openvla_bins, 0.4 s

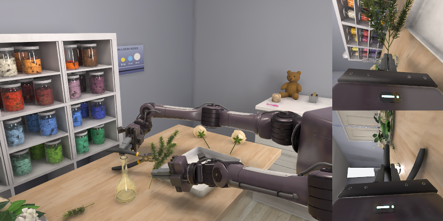R -171 156 1029, -32 42 -85, -3 89 46, 17. L -35 216 895, -87 12 48, 28 92 29, 2. Camera 532, -2 -96 -28

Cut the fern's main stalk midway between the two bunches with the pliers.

128 128 128 128 128 128 20 114 132 132 128 128 128 0
